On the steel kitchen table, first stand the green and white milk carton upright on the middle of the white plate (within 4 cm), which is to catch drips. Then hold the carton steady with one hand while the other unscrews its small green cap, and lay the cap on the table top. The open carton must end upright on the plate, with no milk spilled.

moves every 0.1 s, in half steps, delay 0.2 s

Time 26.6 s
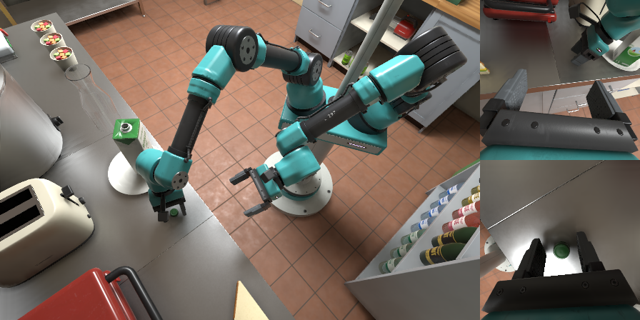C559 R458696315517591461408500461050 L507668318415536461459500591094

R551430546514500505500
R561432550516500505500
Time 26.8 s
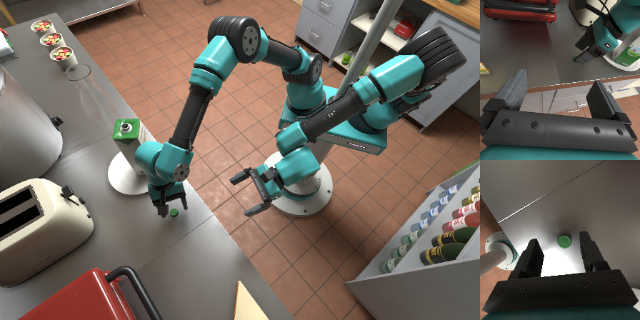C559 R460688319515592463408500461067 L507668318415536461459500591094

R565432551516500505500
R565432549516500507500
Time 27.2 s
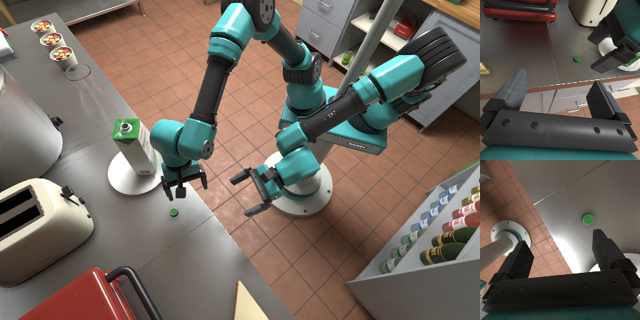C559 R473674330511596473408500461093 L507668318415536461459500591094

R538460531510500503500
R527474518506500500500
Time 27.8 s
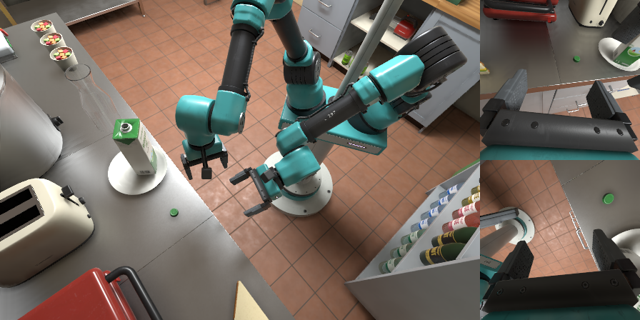C559 R484662339507598482408500461093 L507668318415536461459500591094

hold
hold
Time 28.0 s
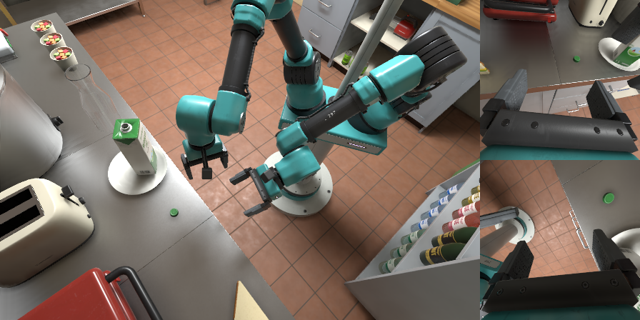C559 R484662339507598482408500461093 L507668318415536461459500591094

hold
hold
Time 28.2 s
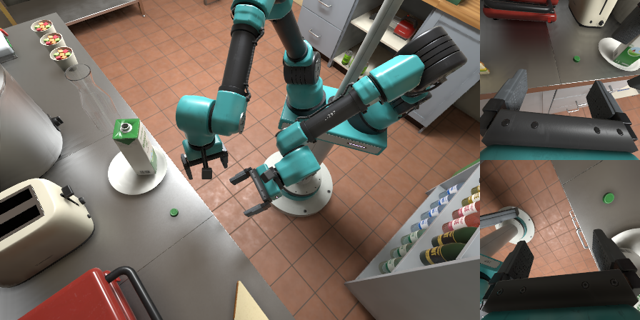C559 R484662339507598482408500461093 L507668318415536461459500591094

hold
hold
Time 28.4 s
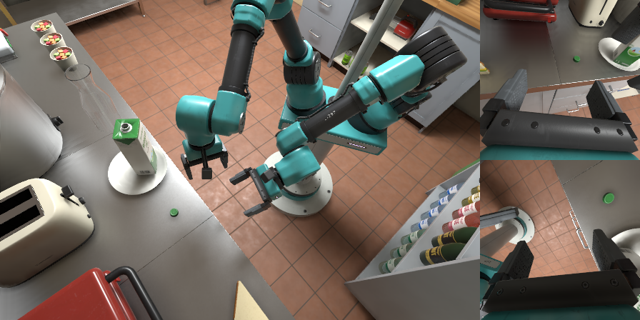C559 R484662339507598482408500461093 L507668318415536461459500591094

hold
hold
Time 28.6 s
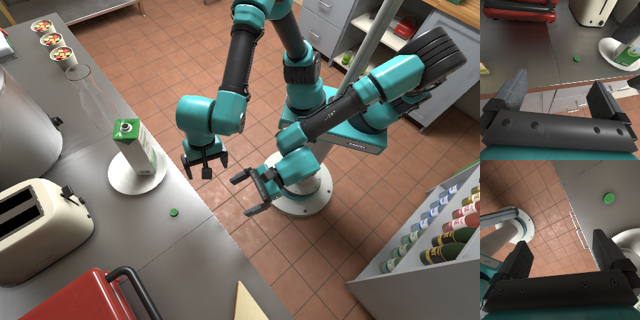C559 R484662339507598482408500461093 L507668318415536461459500591094

done
